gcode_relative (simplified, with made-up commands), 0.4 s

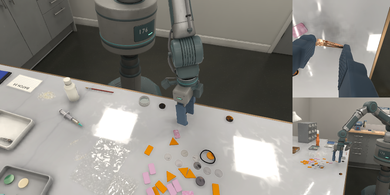R 671 -228 41, 19 11 -98, -29 96 6, 43. Camera 866 -614 563, -49 45 -75, 66 76 2

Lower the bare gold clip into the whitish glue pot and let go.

G91 G1 X-72.5 Y-31.3 Z20.4 A-0.3 B0.4 C-14.1 S40.2
